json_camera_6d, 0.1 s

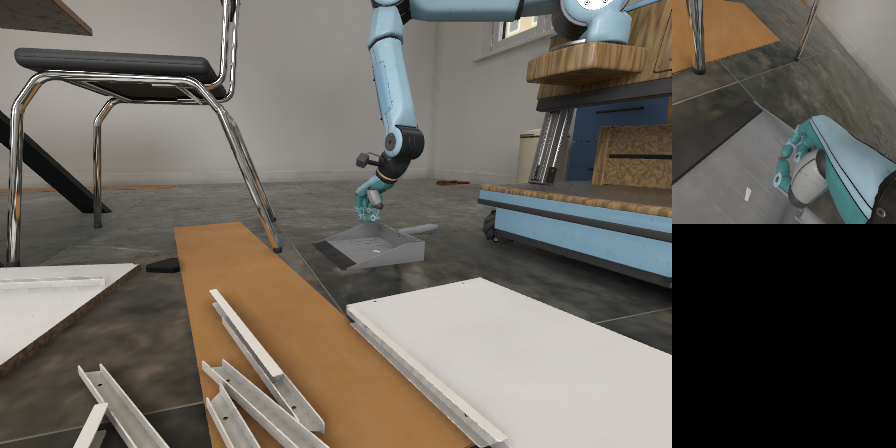R 85 -4 936, 0 98 20, -55 -17 82, 0, tips 17 37 106, 19 54 107, 7 43 67, -10 41 60, -22 41 54. Camera 262, 0 -98 -21
{"arm": {"position": [0.085, -0.004, 0.936], "rotation": [-0.837, 0.115, -0.536, -0.548, -0.167, 0.820], "gripper": 0.000, "thumb": [0.017, 0.037, 0.106], "index": [0.019, 0.054, 0.107], "middle": [0.007, 0.043, 0.067], "ring": [-0.010, 0.041, 0.060], "little": [-0.022, 0.041, 0.054]}}

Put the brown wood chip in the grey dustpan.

{"arm": {"position": [0.087, 0.027, 0.958], "rotation": [-0.869, 0.100, -0.485, -0.496, -0.180, 0.850], "gripper": 0.000, "thumb": [0.017, 0.039, 0.104], "index": [0.019, 0.052, 0.106], "middle": [0.007, 0.043, 0.067], "ring": [-0.010, 0.041, 0.060], "little": [-0.021, 0.040, 0.054]}}
